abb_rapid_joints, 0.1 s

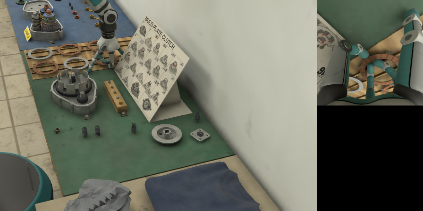R joints -6 54 91 0 35 -84, 634 56 811, 0 0 -100, 0 100 0, 21, tips 0 -20 133, 100 -33 139, 9 14 132, -10 15 132, -101 -33 139. Torso joints 724. Base. Camera 136 -1661 1859, 33 74 -58, 93 -37 6
MoveAbsJ [-5.6,53.6,90.8,-0.1,35.5,-84.3], vmax, fine, tool0;
g_MoveTo 20.5;
Set_thumb [0.0,-19.7,133.1];
Set_index [100.1,-32.5,139.4];
Set_middle [9.3,14.3,132.2];
Set_ring [-9.6,15.3,132.5];
Set_little [-101.1,-32.6,138.9];
Set_torso [724.4];
Set_base [0.0,0.0,0.0];

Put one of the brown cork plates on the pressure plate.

MoveAbsJ [-5.7,52.4,91.4,-0.1,36.2,-84.2], vmax, fine, tool0;
g_MoveTo 6.0;
Set_thumb [0.0,-15.9,130.8];
Set_index [97.1,-31.5,141.5];
Set_middle [9.2,11.5,130.5];
Set_ring [-8.9,11.4,130.5];
Set_little [-98.6,-31.8,140.6];
Set_base [0.0,-0.2,0.0];
